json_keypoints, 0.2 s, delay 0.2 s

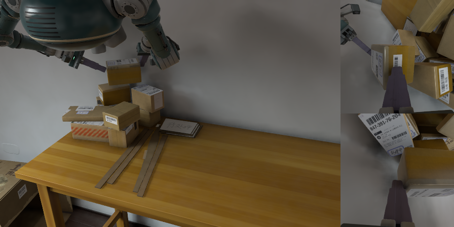R 448 31 271, 47 51 -72, -64 76 12, 0. L 360 174 261, 42 -77 -48, -38 33 -86, 0. Camera -853 -674 739, 82 37 -44, 39 -92 -4
{"right": {"points": [391.5, -30.3, 356.7, 454.7, 23.6, 269.5, 441.9, 38.8, 271.9]}, "left": {"points": [309.9, 266.3, 318.7, 356.7, 177.3, 252.4, 364.3, 170.7, 269.7]}}

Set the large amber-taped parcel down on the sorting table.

{"right": {"points": [371.8, -116.3, 361.3, 436.8, -64.1, 274.5, 424.5, -48.2, 277.2]}, "left": {"points": [310.6, 175.0, 324.1, 352.3, 83.2, 258.3, 359.8, 76.0, 276.3]}}
